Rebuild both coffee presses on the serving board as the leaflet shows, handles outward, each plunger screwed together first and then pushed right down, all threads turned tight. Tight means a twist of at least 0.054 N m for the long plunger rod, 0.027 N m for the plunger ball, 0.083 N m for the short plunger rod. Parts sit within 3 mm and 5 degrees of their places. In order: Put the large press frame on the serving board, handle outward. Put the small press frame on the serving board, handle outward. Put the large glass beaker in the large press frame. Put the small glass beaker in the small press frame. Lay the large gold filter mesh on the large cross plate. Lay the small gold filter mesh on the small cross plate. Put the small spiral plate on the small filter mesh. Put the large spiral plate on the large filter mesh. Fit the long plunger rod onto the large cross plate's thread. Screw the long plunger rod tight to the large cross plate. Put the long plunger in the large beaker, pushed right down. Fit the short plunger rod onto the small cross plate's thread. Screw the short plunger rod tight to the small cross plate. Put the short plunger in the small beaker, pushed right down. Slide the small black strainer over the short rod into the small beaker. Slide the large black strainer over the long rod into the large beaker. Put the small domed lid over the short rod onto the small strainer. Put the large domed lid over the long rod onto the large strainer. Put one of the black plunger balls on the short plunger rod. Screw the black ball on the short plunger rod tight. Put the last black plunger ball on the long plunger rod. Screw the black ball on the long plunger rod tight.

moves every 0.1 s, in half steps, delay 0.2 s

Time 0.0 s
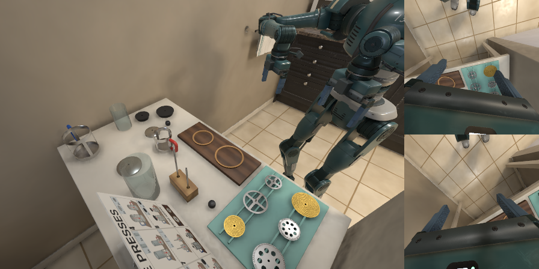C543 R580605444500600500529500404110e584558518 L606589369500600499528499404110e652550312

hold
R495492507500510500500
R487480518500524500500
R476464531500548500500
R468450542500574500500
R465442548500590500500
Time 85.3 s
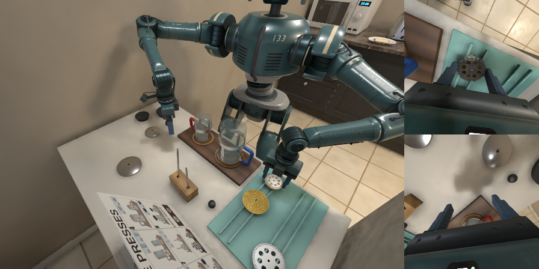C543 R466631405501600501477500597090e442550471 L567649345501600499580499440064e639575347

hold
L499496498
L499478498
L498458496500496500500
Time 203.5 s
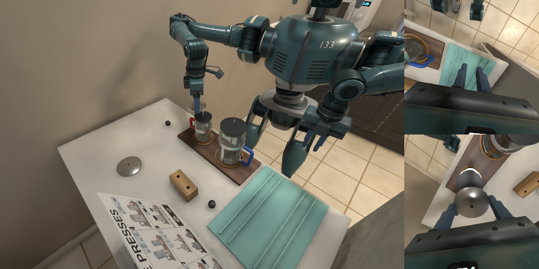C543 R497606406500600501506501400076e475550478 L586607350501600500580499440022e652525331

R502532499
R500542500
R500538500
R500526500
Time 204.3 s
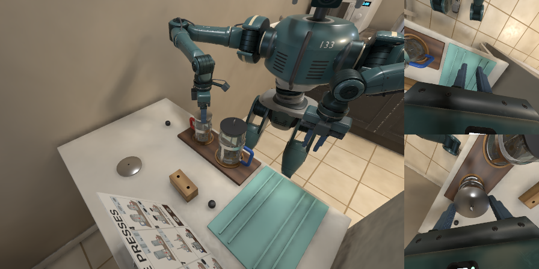C543 R502618407501600501506501400076e475554476 L585607350501600500580499440022e652525331

R500500500499500498518
hold
hold
hold
hold
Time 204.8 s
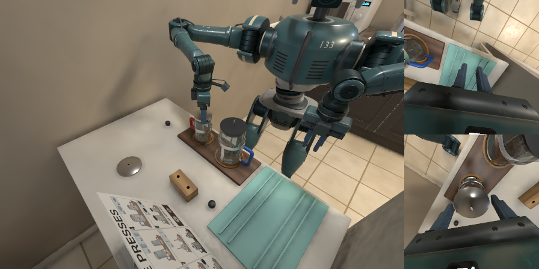C543 R502618407501600501506501400090e475554476 L585607350501600500580499440022e652525331

R500492500
R500480500
R500466500e503482501
R495458498500502500516
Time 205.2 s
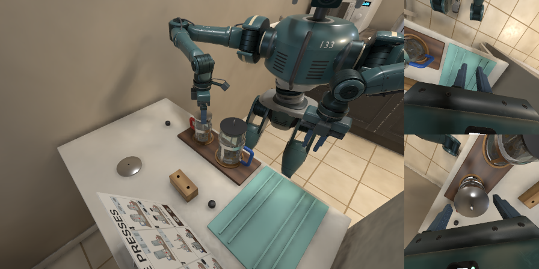C543 R502617407501600501506501400094e475554476 L585607350501600500580499440022e652525331

R469462485498516501500
R438476469495536503500
R408498451490558503500
R388516439488576502500
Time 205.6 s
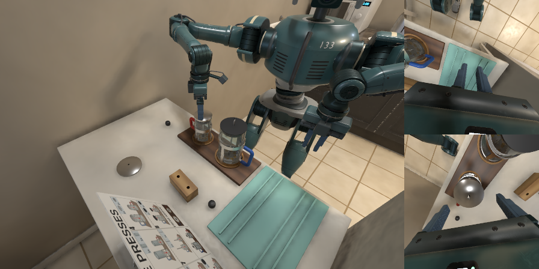C543 R497609404501600500498500400110e475551477 L586607350500600500580499440022e652525331

R378528436485588501500
R379534438482592500500e497504468
R381538439480596497500
R384540439479596495500
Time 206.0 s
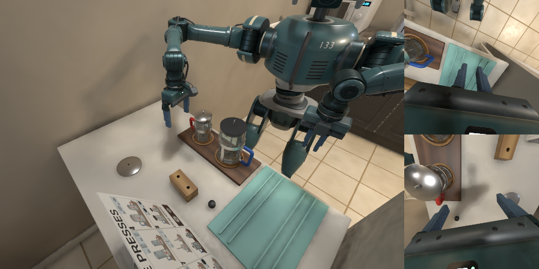C543 R474613392497600491444491418110e474552473 L585607350500600500580499440022e652525331

R386548438477596492500
R386552438475596491500
R387558440476592488500
R392562442476584488500
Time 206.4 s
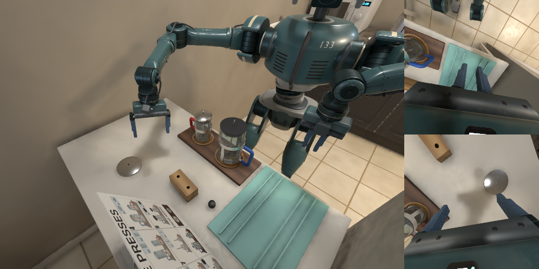C543 R449622379492598480404487475110e474555463 L586607350500600500580499440022e652525331

R407568450478570489500
R427568460483556489500
R457550478489534492500
R484530491495516498500
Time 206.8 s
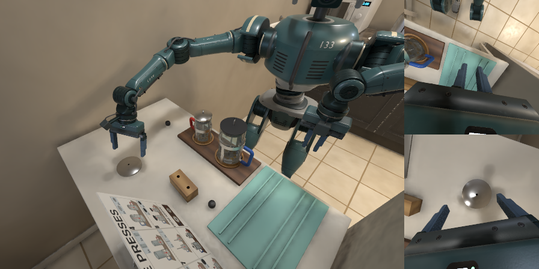C543 R428635368487595471406497533110e476564446 L585607350501600500580499440022e652525331

R495512496496506502500
hold
hold
hold
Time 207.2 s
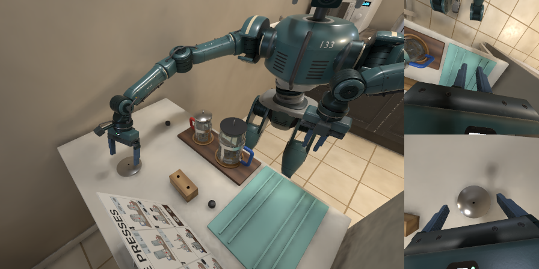C543 R423640365486594469410501544110e479570438 L586607350500600500580499440022e652525331

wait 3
R501516502
R501536502
R501552502502500499500
R501556502
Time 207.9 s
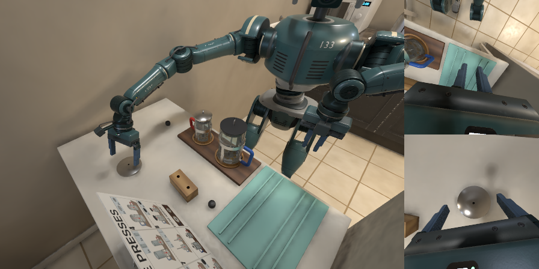C543 R424641365485594469410501544110e479571438 L586607350501600500580499440022e652525331

R502546499
R500528500
R498512501
hold
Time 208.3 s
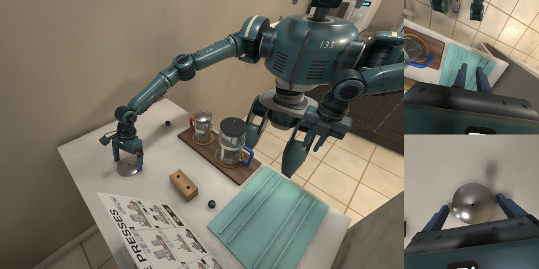C543 R424652366486594469410501544110e482578433 L585607350501600500580499440022e652525331

R500500500
R500500500500500500484
hold
hold
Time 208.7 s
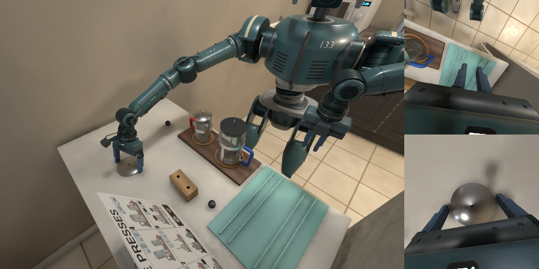C543 R424653366486594469410501544110e483579432 L585607350501600500580499440022e652525331

hold
hold
hold
R500480500
R504454500500498500500
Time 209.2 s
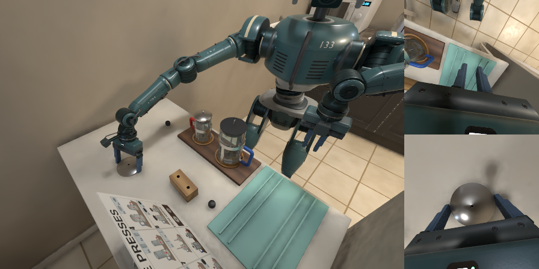C543 R424653366486594469410501544100e483579432 L585607350501600500580499440022e652525331

R521428505500488500500
R541414510500476500500
R564406514500466500500e470436584
R585408518499458498500e478438582 Le498500501
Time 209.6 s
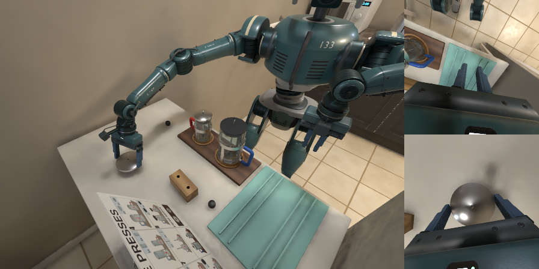C543 R427643366487594469408500539100e479573439 L585607350501600500580499440022e652525331

R602412521501452497500
R610416523502450499500
R612422524500446500500
R616426527499444498500
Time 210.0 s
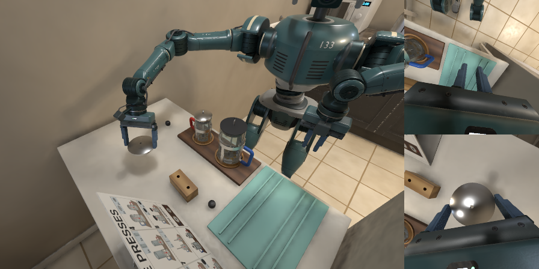C543 R445624371498594466400501509100e474560456 L585607350501600500580499440022e652525331

R619430527501444497500
R621434527502442499500
R622436526502444499500
R623440527501446497500
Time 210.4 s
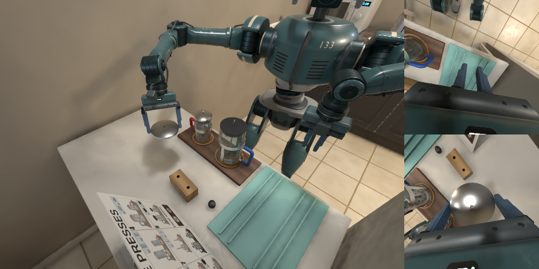C543 R470609376511594468405500469100e474555468 L585607350501600500580499440022e652525331

R625444526501448497500
R626448528501450497500e502476492
R621456527500456500500
R611470525500464500500
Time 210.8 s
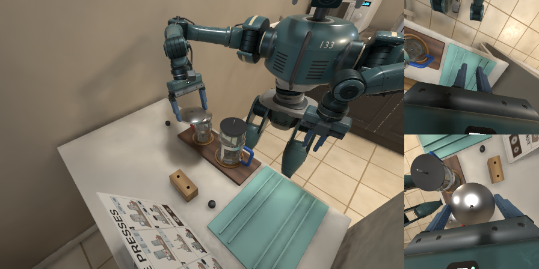C543 R496597382522594475423501436100e474552471 L585607350501600500580499440022e652525331

R580488519501474497500
R541502510501486497500
R514506501
hold
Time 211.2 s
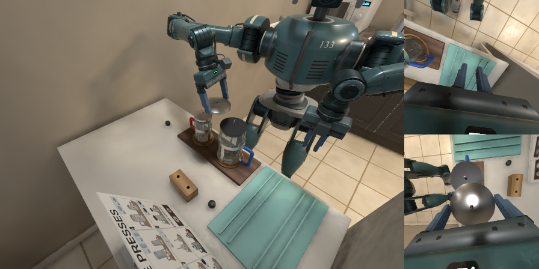C543 R515592387527594481440501420100e474548468 L586607350500600500580499440022e652525331

R502500499
hold
R500500500
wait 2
R511500492
R525502482
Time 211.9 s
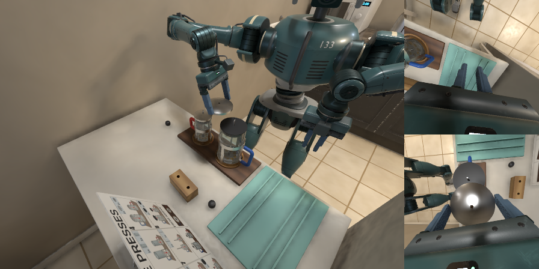C543 R516593387528594481441502419100e474549467 L585607350501600500580499440022e652524331

R544504468
R555508459
R555516462e508488439
R541522471500500500500
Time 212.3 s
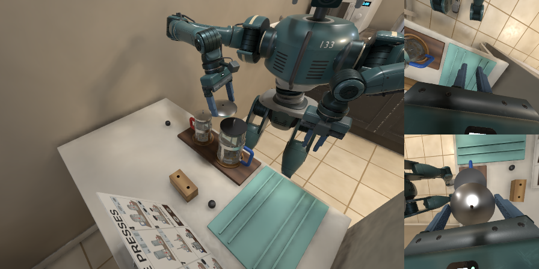C543 R521593384528594481441502419100e474548462 L585607350501600500580499440022e652524331

R521522484
R506522494
R500530500
R500540500
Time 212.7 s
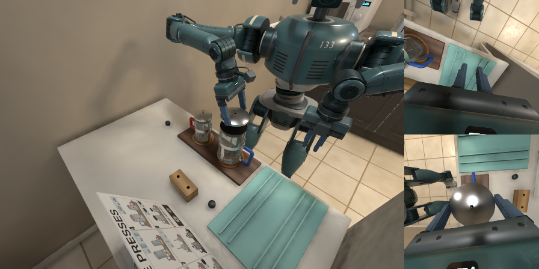C543 R530597377528594482441502419100e476547452 L586607350501600500580499440022e652525331

R500538500
R501528502
R501514502
hold
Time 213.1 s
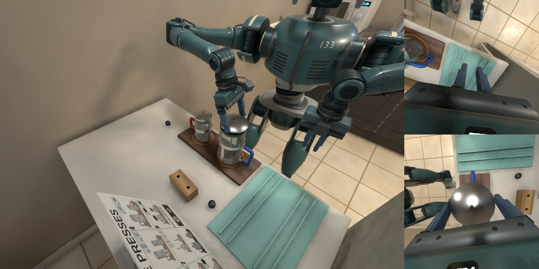C543 R530605377528594482441502419100e475550451 L585607350501600500580499440022e652525331

hold
R500502500502500499510
hold
hold
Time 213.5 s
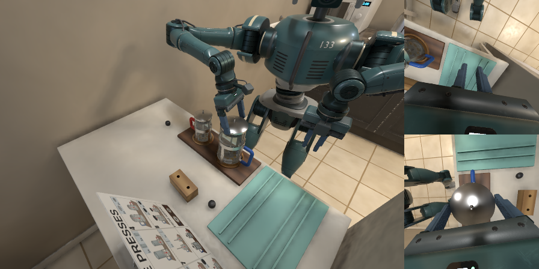C543 R530606377528594481441502419100e475551451 L586607350500600500580499440022e652525331

hold
R500492500
R500482500
R499468498
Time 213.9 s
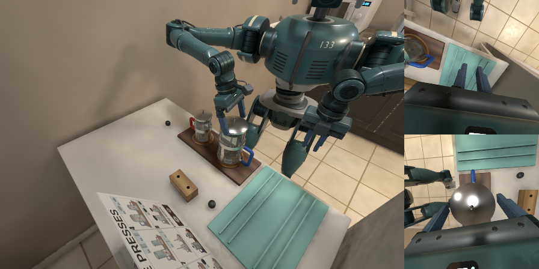C543 R530606377528594482441502419110e475551451 L586607350501600500580499440022e652525331

R500454500
R486456512501498502460
R461470530502498504460e496486543
R433490549503498505460
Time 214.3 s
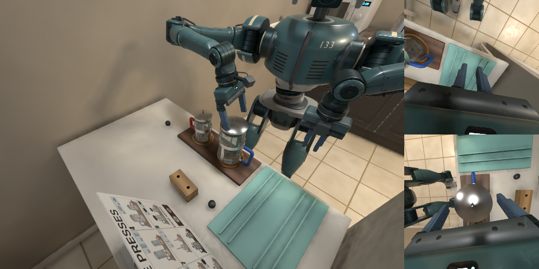C543 R530599377528594482441502419110e475549451 L585607350501600500580499440022e652525331

R411510568502496508460
R399528579506494511460
R395538583507494512465
R396542582507494512500
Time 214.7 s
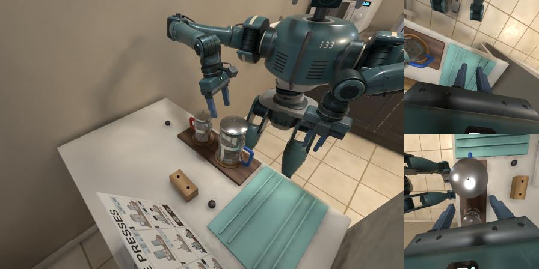C543 R515598389524596484443501418075e474549465 L586607350500600500580500440022e652525331

R397546580508492514500
R397550580509492513500
R399552579509492513500
R401556578508494514500
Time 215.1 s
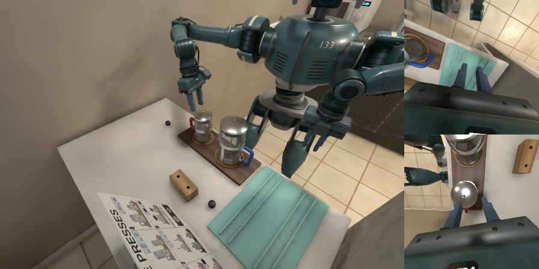C543 R493607406516598489448499415045e476555485 L586607350500600500580500440022e652525331

R403560574507494512500
R407566572507494512500
R410572568508494511500
R419576561507494510500
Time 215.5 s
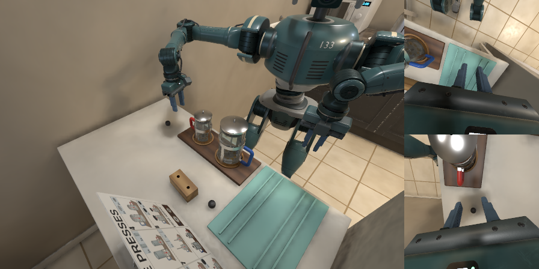C543 R473619422509599495452500412045e481560498 L586607350500600500580500440022e652525331

R438580549505494509500
R460566531504496507500
R482540514
R495518503
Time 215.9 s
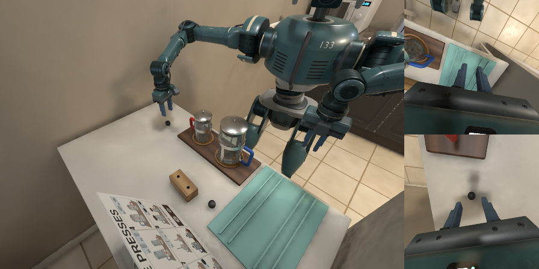C543 R458636434502600499456501410045e483561502 L585607350500600500580499440022e652525331

hold
hold
R501498497
hold
hold
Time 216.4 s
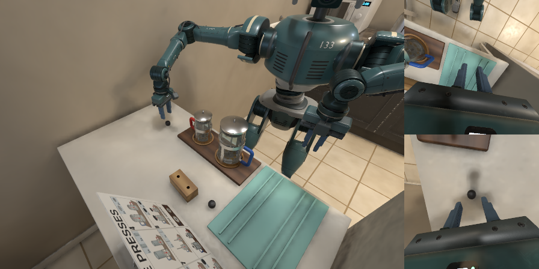C543 R456640435501600500456501410045e483562501 L585607350501600500580499440022e652525331

R500500500
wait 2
R501518502
R501536502
R501556502
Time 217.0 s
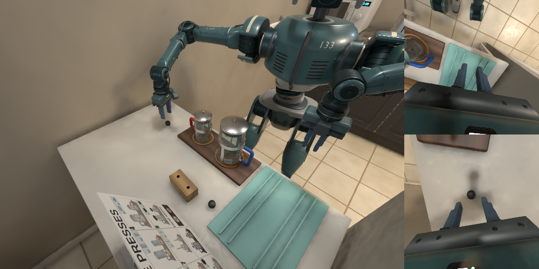C543 R456640435501600500456500410045e483562501 L586607350501600500580499440022e652525331

R500562500
R500550500
R498532501
R500514500
